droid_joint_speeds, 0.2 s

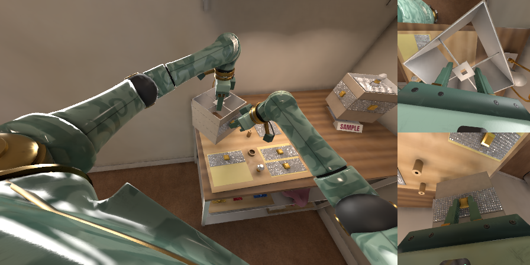R joints 62 0 -56 69 80 -83 4, 550 112 133, 17 55 -82, -95 32 1, 21. L joints 76 24 -59 69 112 -132 -159, 582 204 181, -1 2 -100, 90 44 0, 50. Torso joints 360. Base. Camera 125 38 571, 55 32 -77, 50 -87 0

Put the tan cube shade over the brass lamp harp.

[-0.01, 0.02, 0.00, 0.03, 0.00, -0.01, 0.01, 1.00, 0.00, 0.00, 0.00, 0.00, 0.00, 0.00, 0.00, 0.64, 0.000, 0.000, 0.000, 0.00]
